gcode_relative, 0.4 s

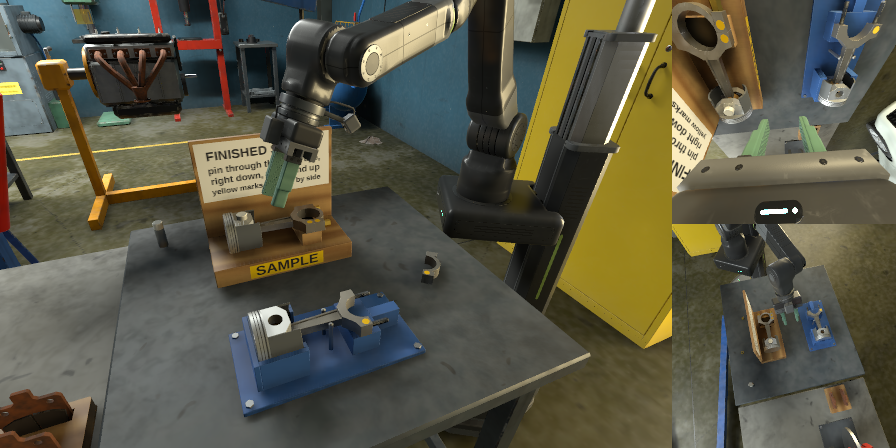R 521 501 204, 29 29 -91, -56 82 8, 42. Base. Camera 350 1003 465, 12 -85 -52, -99 -14 1

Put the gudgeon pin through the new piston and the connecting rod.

G91 G1 X75.1 Y-21.5 Z41.3 A3.5 B-4.0 C2.3 S42.4
